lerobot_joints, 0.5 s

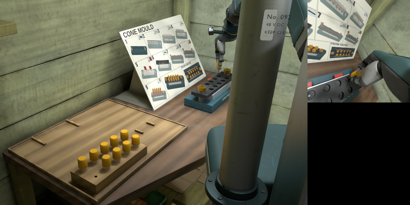R joints -8 49 74 20 0, 762 112 128, 0 0 -100, 99 14 0, 8, tips 16 31 124, 16 62 126, 7 45 63. Torso joints 624. Base. Camera -421 262 515, 89 8 -44, 10 -100 1
{"j1.pos": -7.8, "j2.pos": 49.2, "j3.pos": 74.4, "j4.pos": 19.6, "j5.pos": 0.0, "grip.pos": 8, "thumb_x.pos": 15.6, "thumb_y.pos": 31.0, "thumb_z.pos": 124.3, "index_x.pos": 15.9, "index_y.pos": 62.3, "index_z.pos": 125.5, "middle_x.pos": 6.5, "middle_y.pos": 44.7, "middle_z.pos": 62.8, "t1.pos": 623.8, "forward.pos": 0.0, "left.pos": 0.0, "turn_left.pos": 0.0}

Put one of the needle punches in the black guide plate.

{"j1.pos": -7.7, "j2.pos": 51.1, "j3.pos": 75.4, "j4.pos": 16.7, "j5.pos": -0.1, "grip.pos": 0, "thumb_x.pos": 17.2, "thumb_y.pos": 43.9, "thumb_z.pos": 120.3, "index_x.pos": 17.2, "index_y.pos": 49.0, "index_z.pos": 121.3, "middle_x.pos": 6.5, "middle_y.pos": 45.0, "middle_z.pos": 62.9, "t1.pos": 623.7, "forward.pos": 0.0, "left.pos": 0.0, "turn_left.pos": 0.0}
